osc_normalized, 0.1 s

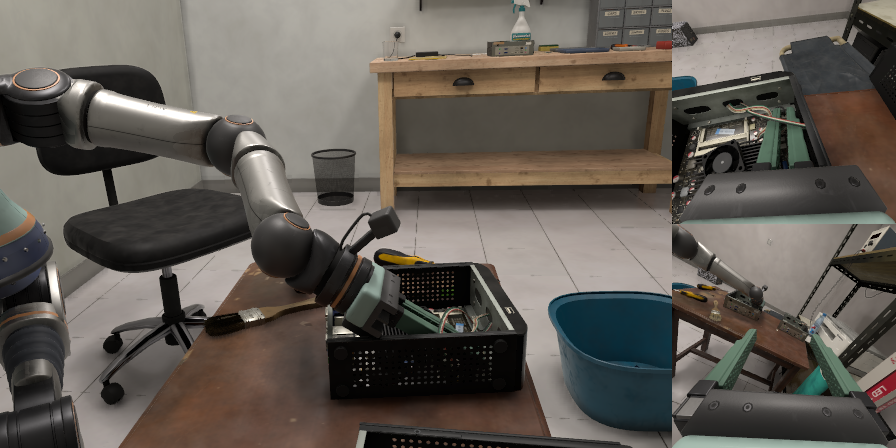R 393 21 222, 44 89 -7, 84 -39 38, 80. L 566 631 33, 44 73 -52, 86 -51 1, 8. Camera 1021 307 358, -89 35 -31, 38 92 -5

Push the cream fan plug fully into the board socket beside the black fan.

[0.000, 0.000, 0.000, 0.000, 0.000, 0.000, -1.00, -0.003, -0.005, 0.001, -0.031, 0.007, 0.014, 0.80]
